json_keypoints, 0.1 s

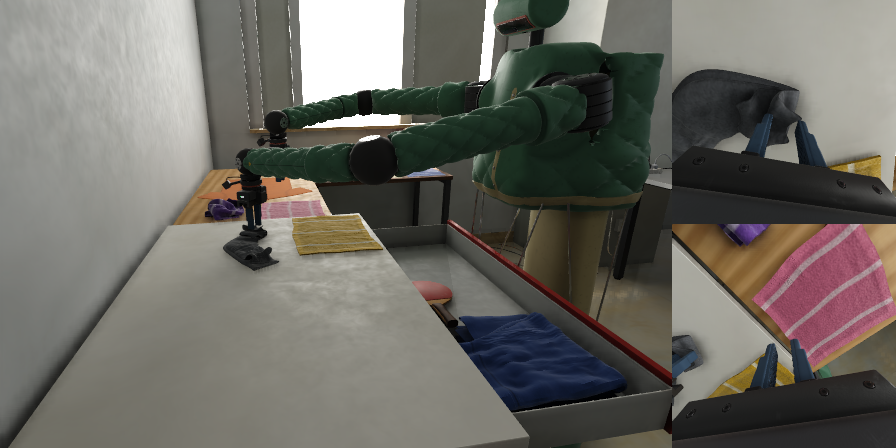R 830 -363 964, -1 0 -100, -46 -89 0, 20. L 926 -128 861, 0 0 -100, -50 -86 0, 33. Base. Camera 841 1187 1285, -14 -94 -32, -99 15 -2
{"right": {"points": [831.0, -363.2, 1084.4, 839.6, -345.8, 964.3, 821.2, -381.1, 964.5]}, "left": {"points": [926.2, -128.9, 981.4, 912.5, -151.5, 861.4, 939.3, -105.5, 861.5]}, "base": [0.0, 0.0, 0.000]}

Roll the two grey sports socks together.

{"right": {"points": [831.0, -363.0, 1084.4, 839.6, -345.7, 964.3, 821.2, -381.1, 964.5]}, "left": {"points": [927.7, -129.1, 968.3, 914.8, -149.6, 848.1, 941.9, -107.4, 848.5]}}
